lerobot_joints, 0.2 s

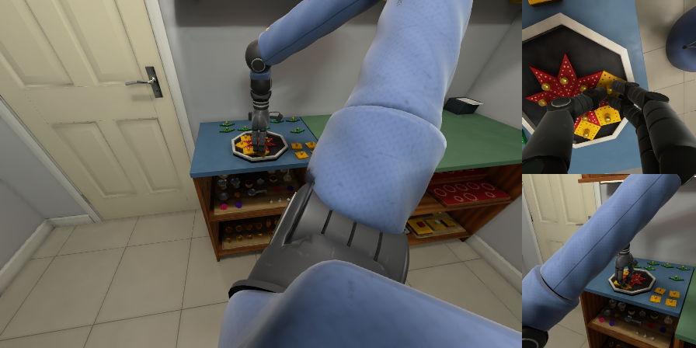R joints 11 130 -36 119 -53 25 6, 414 -737 825, 0 0 -100, -24 97 0, 3, tips 0 -14 177, 15 13 179, -15 9 177. Torso joints 444. Base. Head -64 39. Camera 90 -84 1271, 34 -69 -63, -90 -44 0
{"j1.pos": 11.5, "j2.pos": 130.3, "j3.pos": -35.9, "j4.pos": 118.6, "j5.pos": -52.7, "j6.pos": 24.9, "j7.pos": 6.1, "grip.pos": 2, "thumb_x.pos": 0.0, "thumb_y.pos": -14.5, "thumb_z.pos": 176.8, "index_x.pos": 15.2, "index_y.pos": 12.9, "index_z.pos": 178.9, "middle_x.pos": -15.2, "middle_y.pos": 9.0, "middle_z.pos": 177.3, "t1.pos": 444.0, "forward.pos": 0.0, "left.pos": 0.0, "turn_left.pos": 0.0, "pan.pos": -63.7, "tilt.pos": 39.0}

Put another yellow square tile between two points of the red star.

{"j1.pos": 11.6, "j2.pos": 130.4, "j3.pos": -35.8, "j4.pos": 118.6, "j5.pos": -52.7, "j6.pos": 25.0, "j7.pos": 6.1, "grip.pos": 3, "thumb_x.pos": 0.0, "thumb_y.pos": -16.5, "thumb_z.pos": 176.8, "index_x.pos": 15.2, "index_y.pos": 14.9, "index_z.pos": 178.9, "middle_x.pos": -15.2, "middle_y.pos": 11.0, "middle_z.pos": 177.2, "t1.pos": 443.9, "forward.pos": 0.0, "left.pos": 0.0, "turn_left.pos": 0.0, "pan.pos": -63.7, "tilt.pos": 39.0}
